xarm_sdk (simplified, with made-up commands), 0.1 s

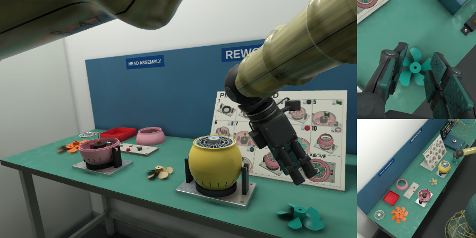R 634 -560 127, 29 -42 -86, -84 -55 -1, 37. Base. Camera 84 -605 366, 82 53 -21, 53 -85 -7
arm.set_servo_cartesian([633.9, -560.3, 127.0, -179.2, -30.3, -57.1])
arm.set_gripper_position(278)
base.move(0.0, 0.0, 0.0)

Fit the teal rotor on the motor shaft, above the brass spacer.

arm.set_servo_cartesian([633.0, -570.1, 95.0, -179.5, -30.8, -58.6])
